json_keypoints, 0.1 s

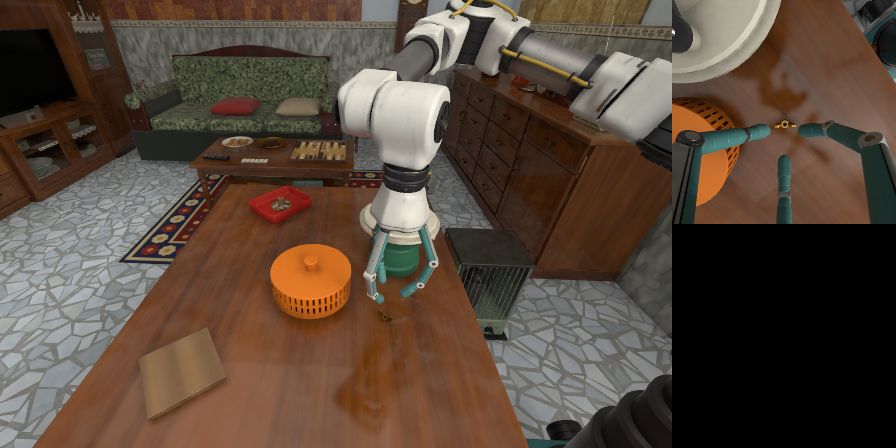R 475 -134 81, 0 0 -100, -35 94 0, 37, tips 0 -25 199, 22 13 200, -21 13 200. Base. Camera 549 249 470, 4 -83 -56, -100 -5 0
{"arm": {"points": [475.6, -133.6, 201.1, 485.4, -161.0, 81.2, 465.5, -107.1, 81.0], "thumb": [0.0, -25.3, 199.5], "index": [21.7, 13.0, 199.7], "middle": [-21.4, 12.7, 199.8]}, "base": [0.0, 0.0, 0.000]}

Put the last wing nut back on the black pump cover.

{"arm": {"points": [475.9, -131.4, 159.8, 487.1, -158.6, 40.0, 465.0, -105.5, 39.7], "thumb": [0.0, -24.9, 200.1], "index": [21.2, 12.6, 199.5], "middle": [-21.5, 12.8, 199.8]}}
